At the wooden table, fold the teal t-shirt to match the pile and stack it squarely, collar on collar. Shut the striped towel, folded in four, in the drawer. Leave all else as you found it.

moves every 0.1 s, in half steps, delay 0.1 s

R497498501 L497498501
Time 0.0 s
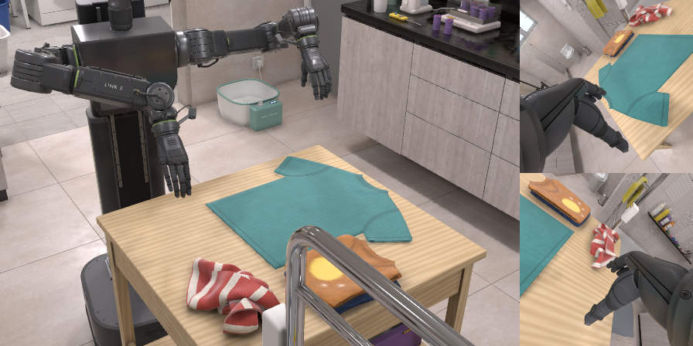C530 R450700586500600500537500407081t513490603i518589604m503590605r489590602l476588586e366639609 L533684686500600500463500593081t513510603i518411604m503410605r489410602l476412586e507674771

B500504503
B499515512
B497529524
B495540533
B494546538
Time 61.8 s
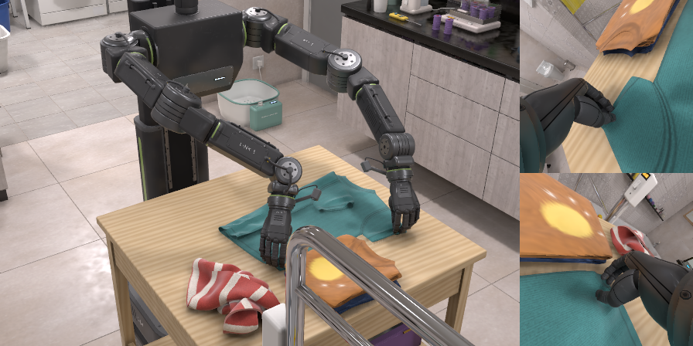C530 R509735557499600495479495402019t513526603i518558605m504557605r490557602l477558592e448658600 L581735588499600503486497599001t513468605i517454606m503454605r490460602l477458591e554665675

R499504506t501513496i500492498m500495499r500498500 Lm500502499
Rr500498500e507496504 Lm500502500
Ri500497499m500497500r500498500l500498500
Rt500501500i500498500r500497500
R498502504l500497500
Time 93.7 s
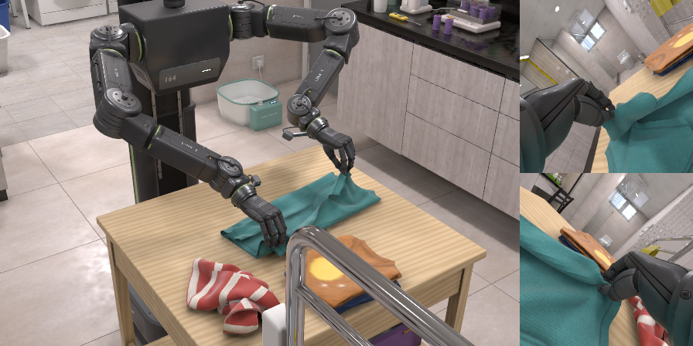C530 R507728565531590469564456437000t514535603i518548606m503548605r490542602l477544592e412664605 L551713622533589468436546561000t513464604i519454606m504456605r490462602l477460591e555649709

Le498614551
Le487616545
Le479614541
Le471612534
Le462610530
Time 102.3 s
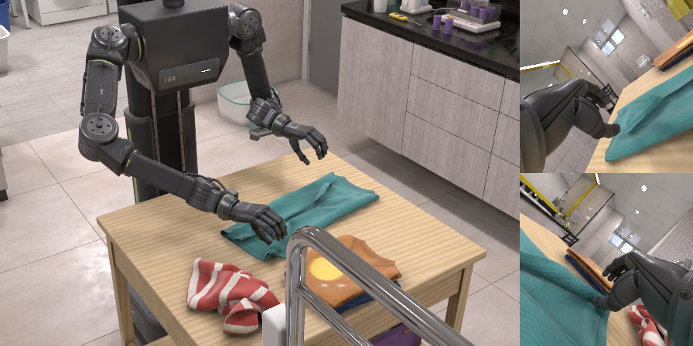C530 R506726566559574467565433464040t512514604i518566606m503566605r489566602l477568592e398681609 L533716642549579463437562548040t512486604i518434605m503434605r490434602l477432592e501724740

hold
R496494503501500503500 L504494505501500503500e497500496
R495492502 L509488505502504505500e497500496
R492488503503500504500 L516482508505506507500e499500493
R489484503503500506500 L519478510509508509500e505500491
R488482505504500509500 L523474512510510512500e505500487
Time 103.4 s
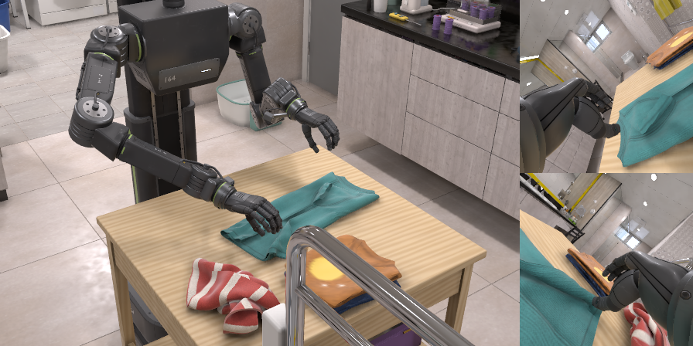C530 R502721568551581472571442460041t513513604i518566606m503566605r489567602l477568592e396669604 L540708645535588467436548560040t512487604i518434605m503434605r490434602l477432592e502724736

R477466522517508532500t500497500i500503500m500502500r500503500l500503500 L529464513513514514500e374502366
R474466523521512534500m500502500 L517480511e367498376
R476472515516510529500t500498500 Le409492420
hold
hold
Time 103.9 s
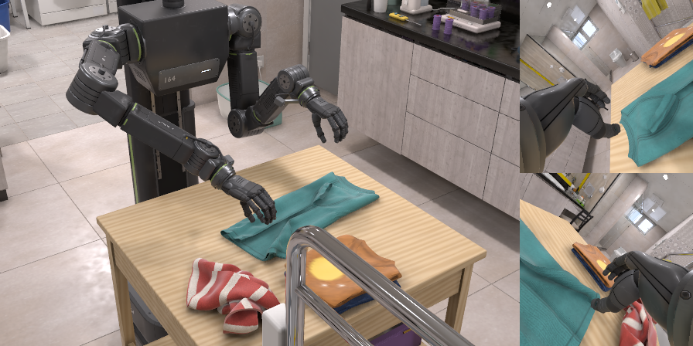C530 R497716572533592480578461451046t513510604i518569606m503568605r489570602l477572592e401647602 L544703647526592471437539568040t512487604i518434605m503434605r490434602l477432592e486724718

hold
hold
hold
hold
L501500503
L508506506503502499500e515502510
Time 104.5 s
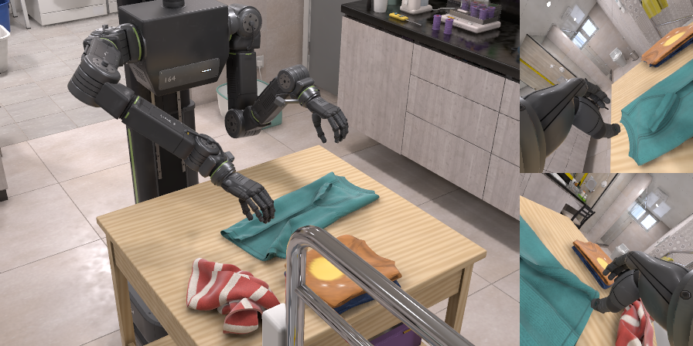C530 R497715572531593480579464450046t513510604i518569606m503569605r489570602l477572592e402642602 L544703647526592472437538568040t512487604i518434605m503434605r490434602l477432592e484723716

L519512510504504497500e533504527
L535520519504506497500e555506547
L550528526505508496500e577506568
L565532536505510496500e596500589
L575530546506512497500e613488607
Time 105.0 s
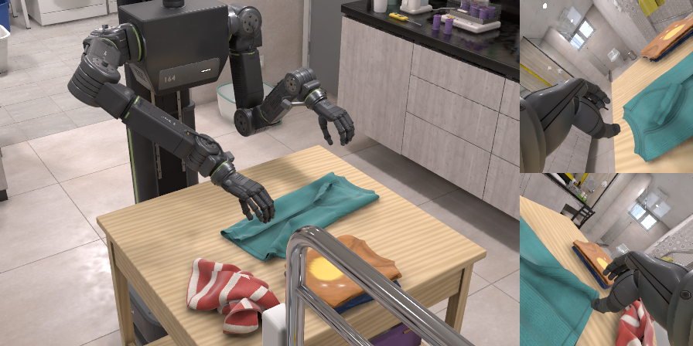C530 R497715572531593480579464450046t513510604i518569606m503569605r489570602l477572592e402642602 L550707650527593473440538571040t512487604i518434605m503434605r490434602l477432592e491724722

L585524558507514499500e626472621
L593514569506512501500e635450630
L597500574507512504500e638428633
L596480575506510505500e638404629
L592460573505508507500e629382620
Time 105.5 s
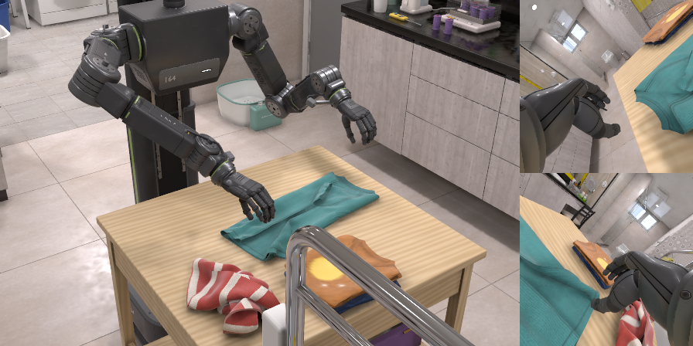C530 R497715572531593480579464450046t513510604i518569606m503569605r489570602l477572592e402642602 L568711662525594476447534578040t512487604i518434605m503434605r490434602l477432592e515718746

L585442567504506509500e619366605
L574428557504504509500e605356589
L560420545504504509500e590356570
L544418532503502508500e572362552
L532420521501502507500e556376536
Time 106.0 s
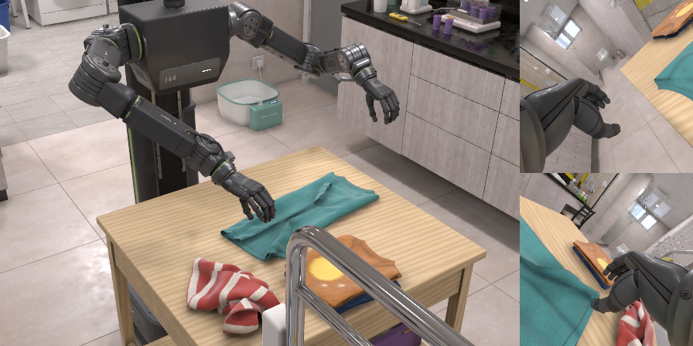C530 R497715572531593480579464450046t513510604i518569606m503569605r489570602l477572592e402642602 L583700674518596478448528581040t512487604i518434605m503434605r490434602l477432592e538693767

L522430514501500507500e542396524
L512446507e529422513
L507464504e520448506
hold
L499490502
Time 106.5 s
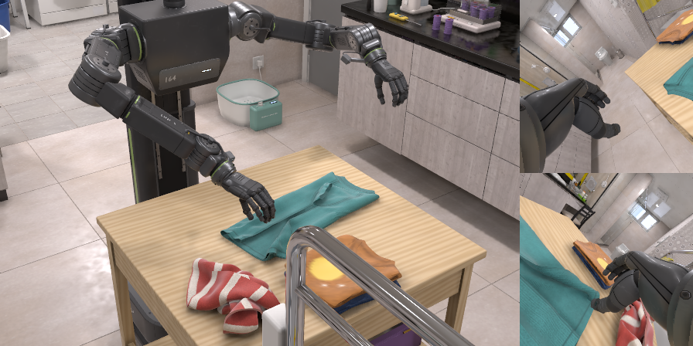C530 R497715572531593480579464450046t513510604i518569606m503569605r489570602l477572592e402642602 L587688676514597478447526581040t512487604i518434605m503434605r490434602l477432592e546674773

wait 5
L495498502
hold
hold
hold
hold
R500498504 B500499500
R502498505 B500497500
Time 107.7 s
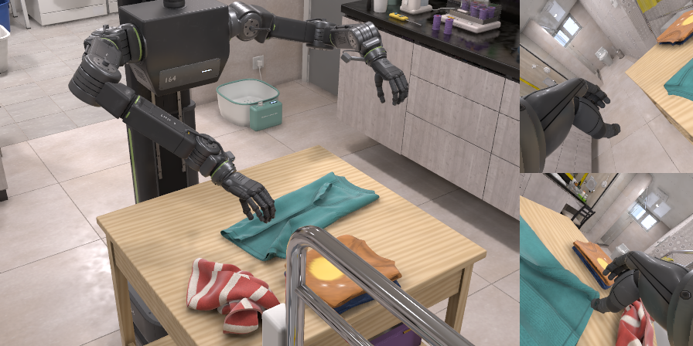C530 R497715572530593480579464450046t513510604i518569606m503569605r489570602l477572592e402642602 L587688676514597478447526581040t512487604i518434605m503434605r490434602l477432592e546673773

R505498507 L496498500 B500495500
R509498509 B501494500
R511500513 B501493500
R517500516 B501491500
R519498519 B501489500
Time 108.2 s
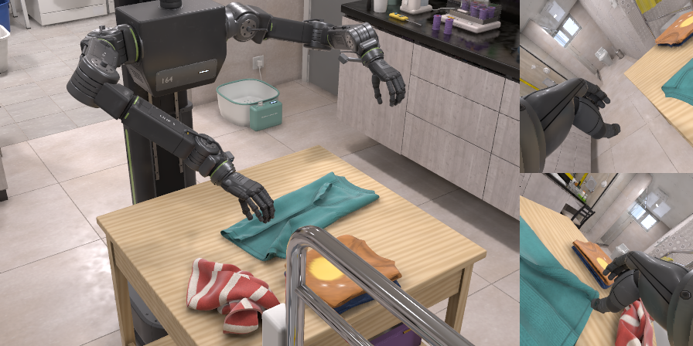C530 R497715572530593480579464450046t513510604i518569606m503569605r489570602l477572592e402642601 L585688674514597478447526581040t512487604i518434605m503434605r490434602l477432592e544673771

R521498520 B501488500
R523498521 B501487500
R526498523 B502486500
R529500527 B502485500
R531500527 B501485499
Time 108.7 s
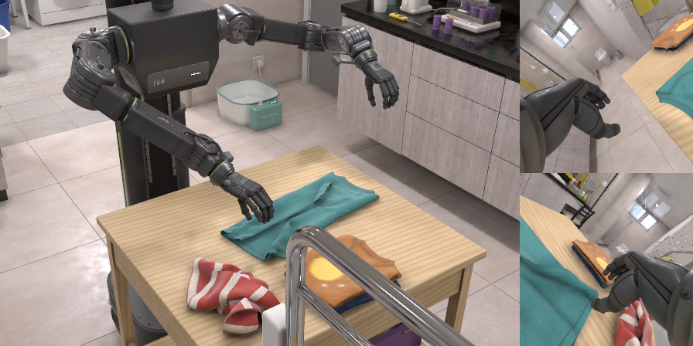C530 R496715571530593480579464450046t513510604i518569606m503569605r489570602l477572592e401642597 L579688669514597478447526581040t512487604i518434605m503434605r490434602l477432592e539673767

R530498529 B501485499
R530498529 B502484500
R533498528 B502484500
R533500527 B502484500
R533498528 B502484500
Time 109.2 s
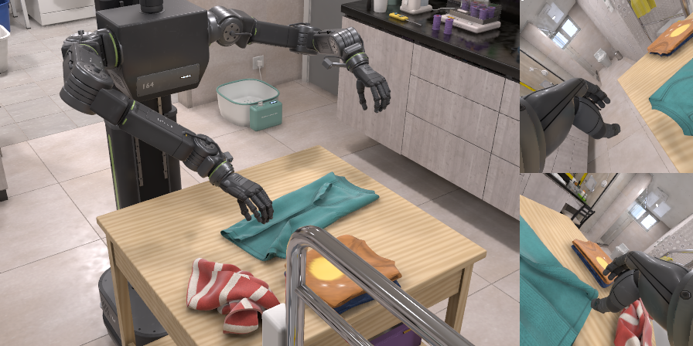C530 R496715571530593480579464450046t513510604i518569606m503569605r489570602l477572592e400643593 L572688663514597478447526581040t512487604i518434605m503434605r490434602l477432592e532673761

R531498527 B501485500
R531498527e536496512 B501486500
R528498528e535500511 B501486500
R527498526e530498511 B501487500
R523498521 B501488500
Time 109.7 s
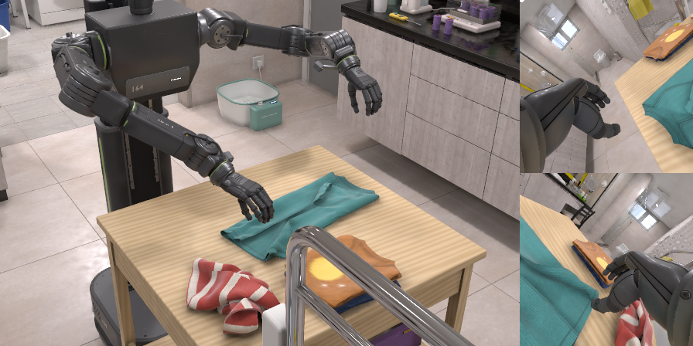C530 R496715572530593480579464450046t513510604i518569606m503569605r489570602l477572592e400643590 L566688659514597478447526581040t512487604i518434605m503434605r490434602l477432592e526673756

R521498520 B502489500
R519498519 B501491500
R517498516 B501493500
R513498514 B501494500
R508498511 B500495500
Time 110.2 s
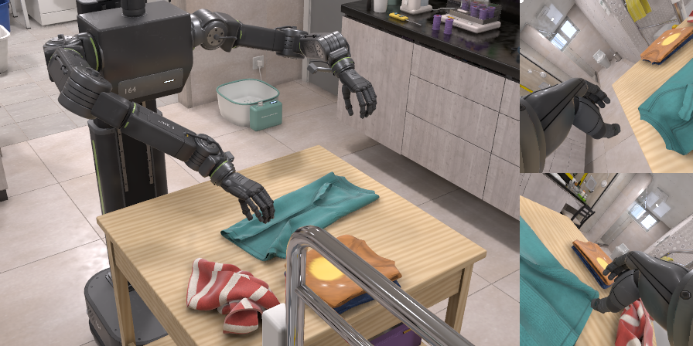C530 R497715572530593480579464450046t513510604i518569606m503569605r489570602l477572592e400643588 L562688655514597478447526581040t512487604i518434605m503434605r490434602l477432592e522673753

R503500506
hold
hold
hold
hold
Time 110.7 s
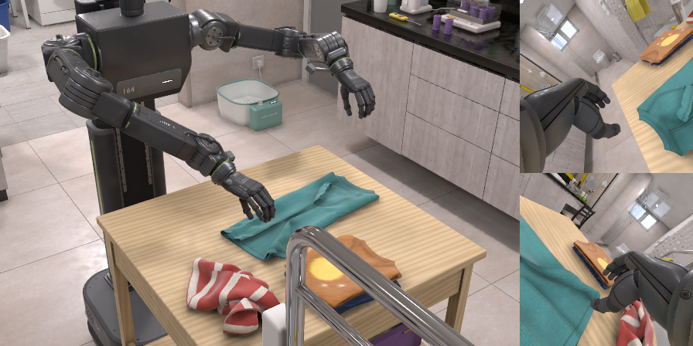C530 R497715573530593480579464450046t513510604i518569606m503569605r489570602l477572592e400644588 L561688655514597478447526581040t512487604i518434605m503434605r490434602l477432592e521673752

hold
hold
hold
hold
R497502505503502504500
R495506509505506507500t500498500i500501500m500502500r500501500l500501500e509498505
